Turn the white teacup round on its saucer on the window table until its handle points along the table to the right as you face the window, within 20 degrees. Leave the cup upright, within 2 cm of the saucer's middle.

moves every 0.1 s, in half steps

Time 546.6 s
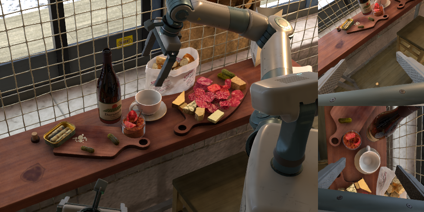C538 R495749617471595512465478591128e593715621 L462754476493562578599514497128e465765358

R485580535500456468500
R490584529497456469500
R493586524497456469500
R497582517496458470500
R500576509496462475500
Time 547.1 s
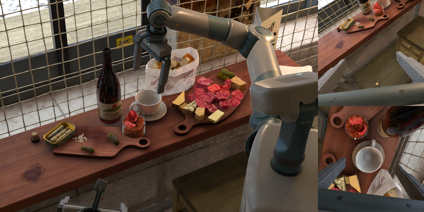C538 R492765623489599504437490577128e580724622 L462754476493562578599514497128e465765358

R502562504496468479500
R503546499497476485500
R505530498497484489500
hold
hold
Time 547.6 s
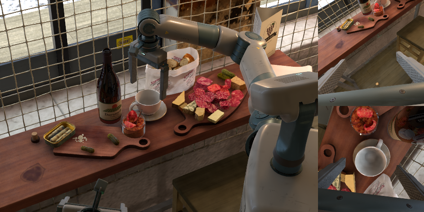C538 R492775624500600500425500566128e575729621 L462754476493562578599514497128e465765358

hold
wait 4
R502494497
R503494495
hold
hold
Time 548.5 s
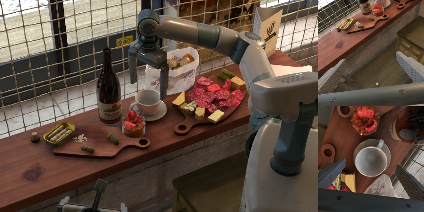C538 R492775624500600500424500565128e575729621 L462754476494562578599514497128e465765358

hold
hold
R503512499
R504526498500500500494
R505546498
R505556498502500501492
